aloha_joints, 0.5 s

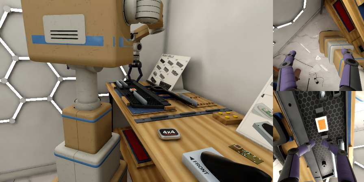R joints 88 -1 -108 64 -73 6 43, 432 -93 87, 0 0 -100, -38 92 0, 19, tips 0 -18 146, 0 17 146. L joints 112 39 -115 142 -70 1 -81, 255 258 171, 0 0 -100, 0 -100 0, 126, tips 0 75 146, 0 -74 147. Torso joints 613. Base. Camera -626 -462 328, 91 30 -27, 32 -95 3
[1.954, 0.689, -2.014, 2.483, -1.225, 0.025, -1.408, 1.00, 0.000, 0.075, 0.146, 0.000, -0.074, 0.147, 1.543, -0.013, -1.888, 1.110, -1.271, 0.111, 0.754, 0.15, 0.000, -0.018, 0.146, 0.000, 0.017, 0.146, 0.613, 0.000, 0.000, 0.000]

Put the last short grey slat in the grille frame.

[1.955, 0.689, -2.013, 2.484, -1.225, 0.027, -1.407, 1.00, 0.000, 0.075, 0.146, 0.000, -0.074, 0.147, 1.600, 0.293, -1.943, 1.498, -1.209, 0.047, 0.757, 0.15, 0.000, -0.018, 0.146, 0.000, 0.017, 0.146, 0.613, 0.000, 0.000, 0.000]
